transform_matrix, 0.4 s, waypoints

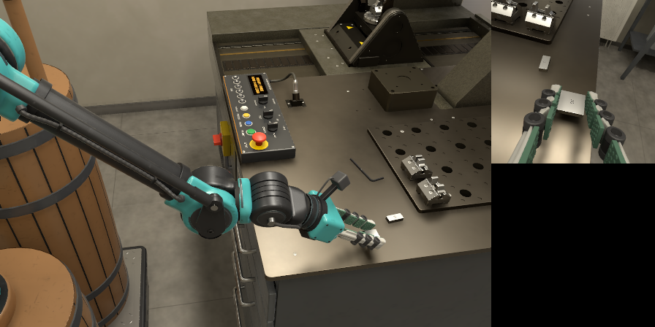R 254 798 47, -5 83 -55, 100 6 0, 34. Camera 773 464 709, -75 12 -65, 16 99 0
matrix: -0.033 0.998 -0.049 0.254 0.549 0.060 0.834 0.798 0.835 0.001 -0.550 0.047; gripper: 0.034

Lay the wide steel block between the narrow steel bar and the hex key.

matrix: -0.066 0.992 -0.108 0.174 0.541 0.127 0.832 0.852 0.839 -0.004 -0.545 0.056; gripper: 0.025
